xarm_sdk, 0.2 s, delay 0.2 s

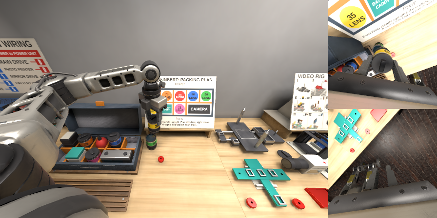R 330 -350 272, 0 0 -100, 0 -100 0, 22. L 410 279 195, 1 0 -100, -16 -99 0, 55. Base. Head 31 34. Camera 116 46 507, 70 43 -57, 52 -85 0
right.set_servo_cartesian([330.4, -350.4, 271.7, 179.9, 0.1, -0.2])
right.set_gripper_position(173)
left.set_servo_cartesian([410.1, 278.7, 195.2, -179.8, -0.4, -9.2])
left.set_gripper_position(423)
base.move(0.0, 0.0, 0.0)
head.move(31.4, 34.5)

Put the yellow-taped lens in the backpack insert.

right.set_servo_cartesian([330.5, -350.5, 271.7, 179.9, 0.1, -0.2])
left.set_servo_cartesian([342.4, 352.2, 194.0, -179.8, -0.2, -9.2])
left.set_gripper_position(345)
head.move(31.3, 34.5)
